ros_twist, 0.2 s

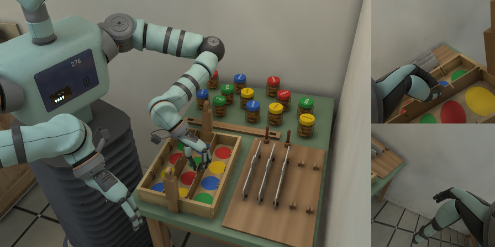R 508 -170 1038, -1 0 -100, 100 0 -1, 81, tips 13 -10 103, 18 89 104, 3 90 105. L 458 130 889, 17 -17 -97, -90 -44 -8, 5, tips 13 -30 104, 18 -46 105, 4 -48 105. Base. Camera 949 -384 1624, -56 55 -62, 75 66 -9

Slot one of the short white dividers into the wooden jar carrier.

right_twist: {linear: {x: 0.000, y: 0.000, z: 0.000}, angular: {x: 0.00, y: 0.00, z: 0.00}}
right_gripper: {position: 0.081}
right_thumb: {thumb_x: 0.000, thumb_y: 0.000, thumb_z: 0.000}
right_index: {index_x: 0.000, index_y: 0.000, index_z: 0.000}
right_middle: {middle_x: 0.000, middle_y: 0.000, middle_z: 0.000}
left_twist: {linear: {x: 0.000, y: 0.000, z: 0.000}, angular: {x: 0.00, y: 0.00, z: 0.00}}
left_gripper: {position: 0.014}
left_thumb: {thumb_x: 0.000, thumb_y: 0.009, thumb_z: 0.000}
left_index: {index_x: 0.000, index_y: -0.015, index_z: 0.000}
left_middle: {middle_x: 0.000, middle_y: -0.008, middle_z: 0.000}
cmd_vel: {linear: {x: 0.000, y: 0.000}, angular: {z: 0.00}}
